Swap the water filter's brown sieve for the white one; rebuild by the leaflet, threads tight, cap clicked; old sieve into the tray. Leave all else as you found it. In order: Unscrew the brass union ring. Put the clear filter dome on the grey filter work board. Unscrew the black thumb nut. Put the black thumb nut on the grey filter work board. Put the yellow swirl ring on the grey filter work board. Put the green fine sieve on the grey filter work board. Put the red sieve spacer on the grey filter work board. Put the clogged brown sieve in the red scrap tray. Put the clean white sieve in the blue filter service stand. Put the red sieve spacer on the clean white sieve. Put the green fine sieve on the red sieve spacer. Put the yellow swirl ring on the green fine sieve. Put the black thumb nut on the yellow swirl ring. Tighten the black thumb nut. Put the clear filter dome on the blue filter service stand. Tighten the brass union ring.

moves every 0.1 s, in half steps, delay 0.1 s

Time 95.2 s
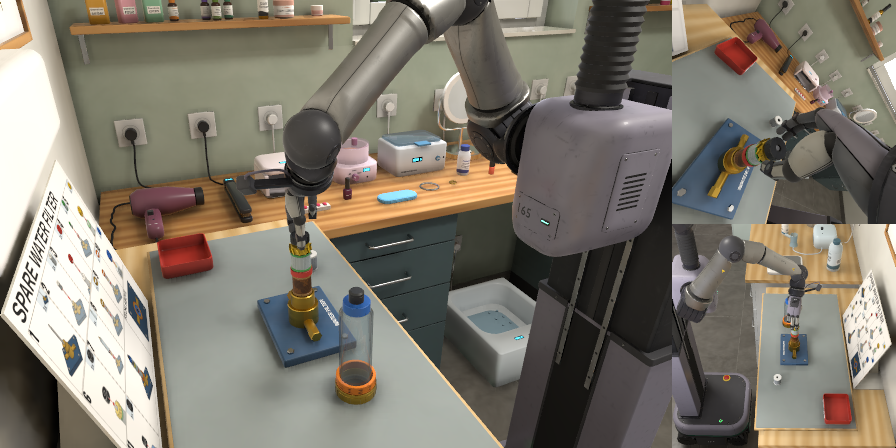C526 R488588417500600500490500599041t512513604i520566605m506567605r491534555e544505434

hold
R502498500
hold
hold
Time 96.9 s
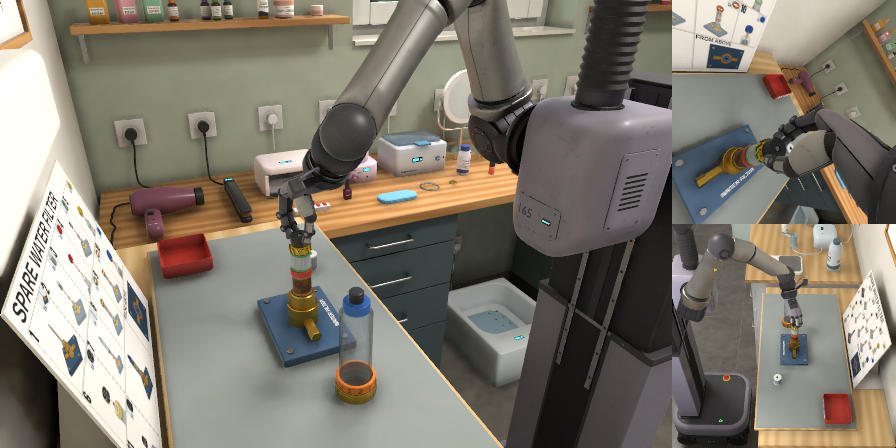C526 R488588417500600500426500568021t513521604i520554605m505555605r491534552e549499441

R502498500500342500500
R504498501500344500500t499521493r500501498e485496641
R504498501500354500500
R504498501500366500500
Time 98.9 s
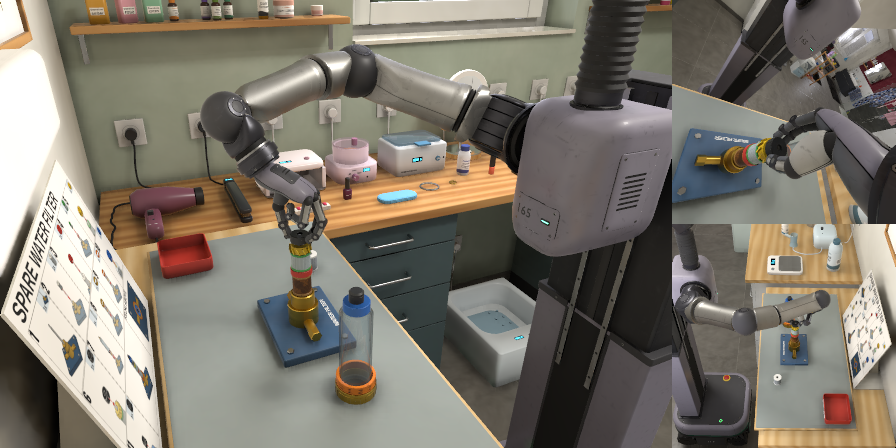C526 R488588418499600499599500485021t510523604i520555605m505557605r491536547e512538477

R503498496502430500500
Rt503519494m500488496
hold
hold
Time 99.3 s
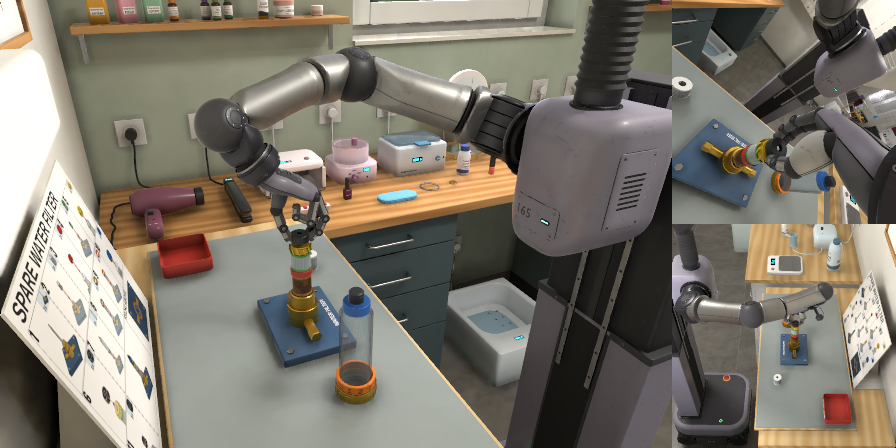C526 R488588418500600499597500523021t510522604i520555605m505557605r491536547e510538468

hold
hold
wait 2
R503498496t504519494
hold
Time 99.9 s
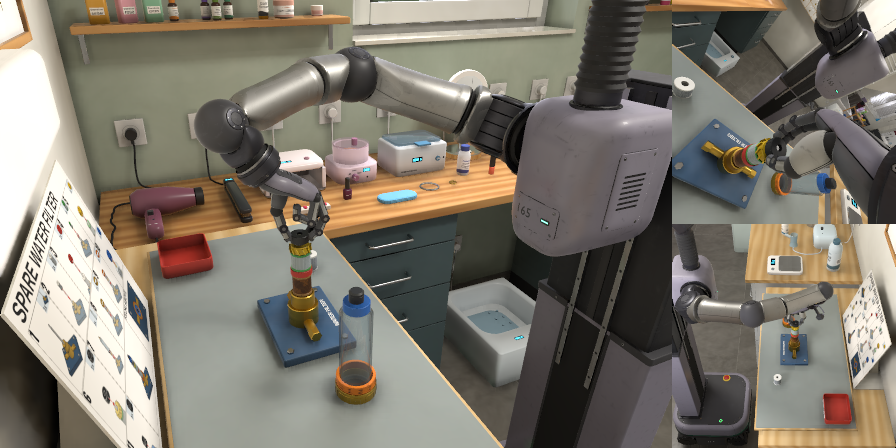C526 R488588418500600499597500524021t511522604i520555605m506557605r491536547e510538467

hold
hold
hold
R503496496
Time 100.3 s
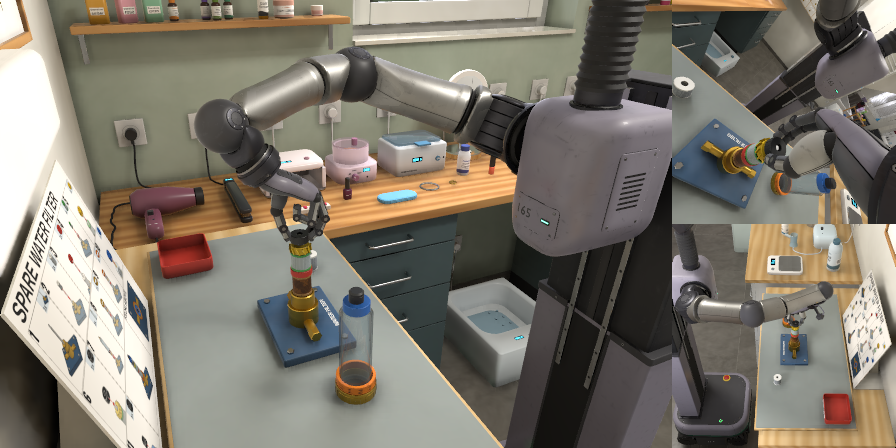C526 R488588418500600500597500524021t512522604i520555605m506556605r491536547e510538467

hold
R503494496
R503492496
R502488498
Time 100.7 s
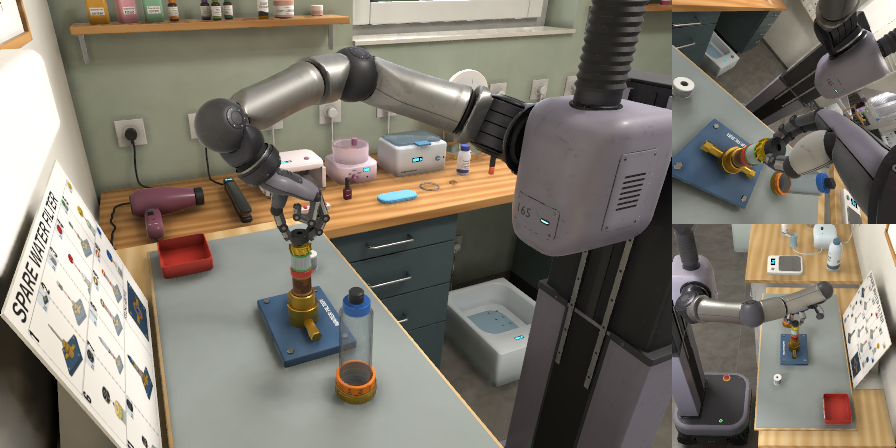C526 R488588417500600500597500524021t513522604i520555605m505556605r491536547e510538467

R502488498
R502490498
hold
hold
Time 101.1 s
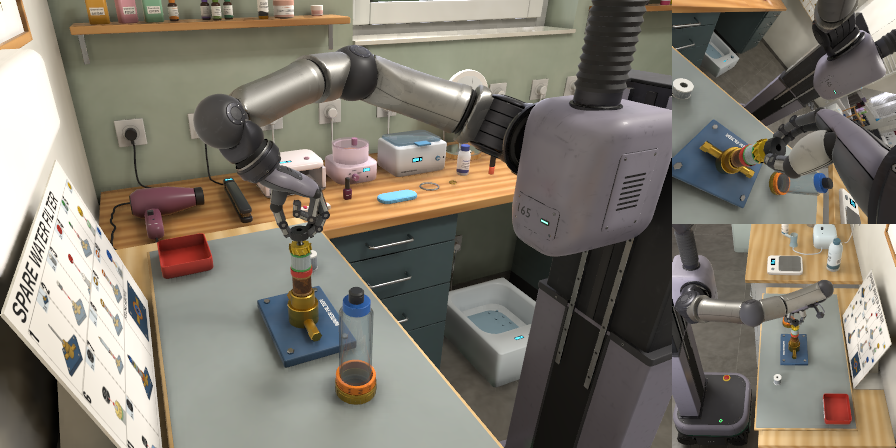C526 R488586417500600500597500524021t513522604i520555605m505556605r491536547e510537467

hold
R502484498t500520494e505484495
R504470499500502500500e511472495
R516462504500522500500
R529464510500548500500
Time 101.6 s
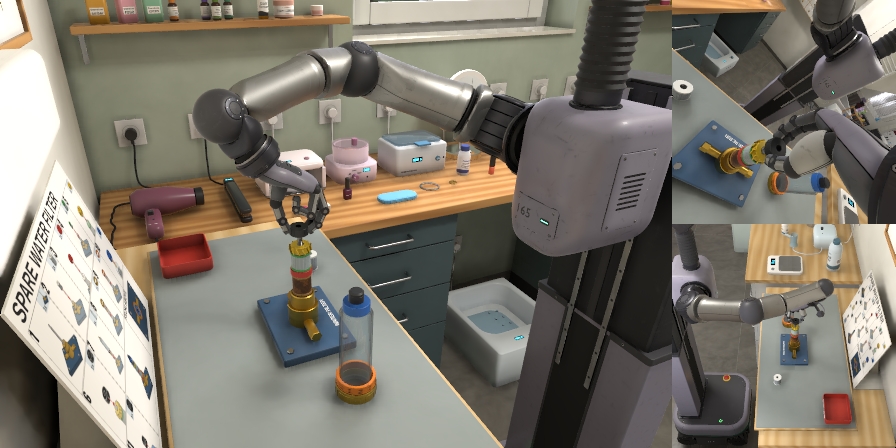C526 R488584417500600499597500523021t512522604i520554605m505556605r491536547e511535466

R544478518500576500500
R553494525500596500500
R561512526500606500500
R563528526500608498500
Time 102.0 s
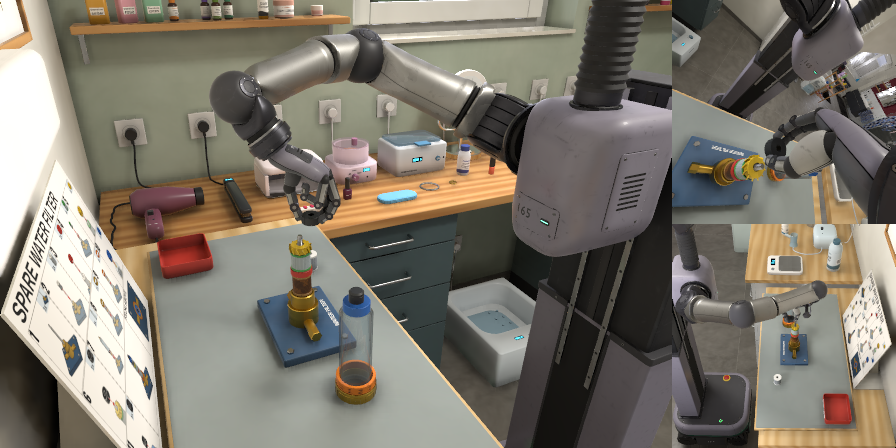C526 R495582421499600500598501478021t511521604i520554605m506556605r491536547e516531481

R561546524500606498500
R560560522498602498500t503521494i498490497
R554578521498596500500
R550590519498588500500
